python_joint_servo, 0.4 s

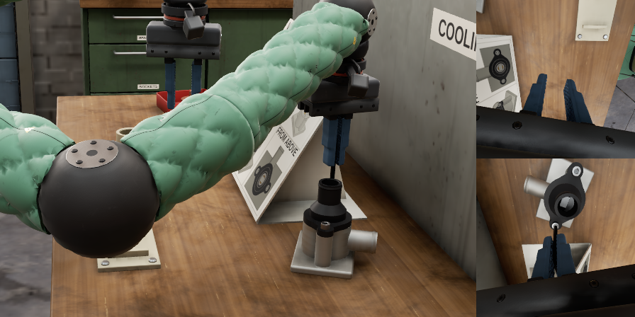R joints 81 54 -69 99 86 -104 -54, 804 -354 146, 0 0 -100, -99 -13 0, 6. L joints 102 8 -87 103 -78 92 -10, 599 -220 203, 0 0 -100, -96 26 0, 26. Torso joints 583. Base. Camera 367 -1386 543, 25 90 -34, 97 -26 4
right.servo_j([1.415, 0.935, -1.203, 1.723, 1.503, -1.821, -0.940])
right.gripper.move(0.006)
left.servo_j([1.774, 0.146, -1.517, 1.805, -1.362, 1.602, -0.171])
left.gripper.move(0.026)
torso.move(0.583)
base.move(0.000, 0.000, 0.000)

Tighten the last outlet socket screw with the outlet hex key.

right.servo_j([1.440, 0.941, -1.234, 1.723, 1.519, -1.805, -1.764])
right.gripper.move(0.000)
left.servo_j([1.776, 0.146, -1.515, 1.803, -1.359, 1.604, -0.171])
torso.move(0.580)
